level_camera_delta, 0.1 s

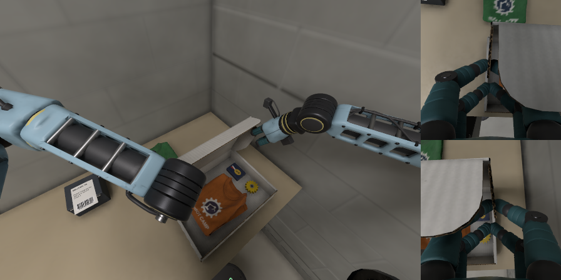R 163 419 385, -33 83 46, 82 0 58, 0, tips 19 -3 129, 19 10 131, -19 4 130, -19 -5 130. L -107 416 177, -27 90 35, 77 -1 63, 0, tips 18 4 130, 19 -9 131, -19 -6 130, -19 4 130. Base. Head -3 49. Camera 677, 0 75 66, 100 0 0

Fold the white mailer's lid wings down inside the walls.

R504507493501500501500t500521487i500465476m500469476r500531477 L506506494502500501500t500479487i500535475m500532476r500467475 B500500500
